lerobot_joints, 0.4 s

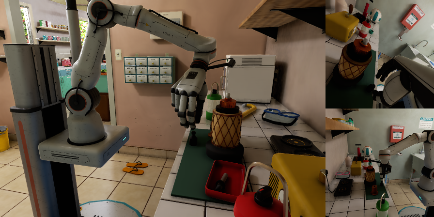R joints -12 13 102 -64 105 96, 534 -28 97, 1 0 -100, -33 -94 0, 42, tips 21 35 176, 33 98 178, 9 98 178, -14 57 94, -30 56 85. Torso joints 446. Base. Camera 600 -743 342, -24 93 -27, 97 24 -1
{"j1.pos": -11.8, "j2.pos": 12.7, "j3.pos": 101.6, "j4.pos": -64.3, "j5.pos": 105.3, "j6.pos": 95.7, "grip.pos": 31, "thumb_x.pos": 21.2, "thumb_y.pos": 34.8, "thumb_z.pos": 176.5, "index_x.pos": 33.3, "index_y.pos": 98.0, "index_z.pos": 178.0, "middle_x.pos": 8.9, "middle_y.pos": 98.3, "middle_z.pos": 177.8, "ring_x.pos": -13.7, "ring_y.pos": 57.0, "ring_z.pos": 93.9, "little_x.pos": -30.4, "little_y.pos": 55.6, "little_z.pos": 84.7, "t1.pos": 446.2, "forward.pos": 0.0, "left.pos": 0.0, "turn_left.pos": 0.0}

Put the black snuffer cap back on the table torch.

{"j1.pos": -11.6, "j2.pos": 13.5, "j3.pos": 103.0, "j4.pos": -63.1, "j5.pos": 102.6, "j6.pos": 98.0, "grip.pos": 23, "thumb_x.pos": 21.7, "thumb_y.pos": 40.8, "thumb_z.pos": 175.5, "index_x.pos": 33.3, "index_y.pos": 95.5, "index_z.pos": 177.5, "middle_x.pos": 8.9, "middle_y.pos": 95.8, "middle_z.pos": 177.3, "ring_x.pos": -13.8, "ring_y.pos": 57.0, "ring_z.pos": 93.0, "little_x.pos": -30.2, "little_y.pos": 55.6, "little_z.pos": 83.7, "t1.pos": 446.1, "forward.pos": 0.1, "left.pos": 0.0, "turn_left.pos": 0.0}
